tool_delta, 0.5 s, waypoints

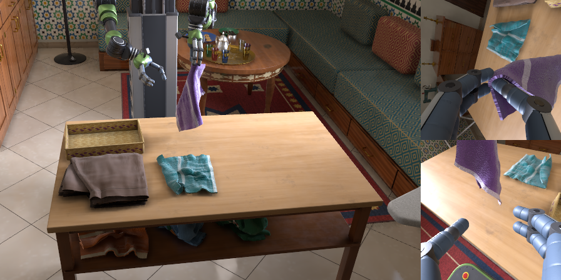R -195 835 1876, 64 53 -56, -66 0 -75, 59, tips 0 -39 146, 12 38 147, -12 37 146. L -24 695 1751, 9 62 -78, -30 76 57, 0, tips 0 9 146, 12 -4 148, -12 -6 147. Base. Camera 1036, 3 52 85, 100 -5 0

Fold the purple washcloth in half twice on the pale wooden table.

R500500500500500500501t500500500i500501500m500500500 L492499498493495457500t500491496i500508496m500506498 B500500500
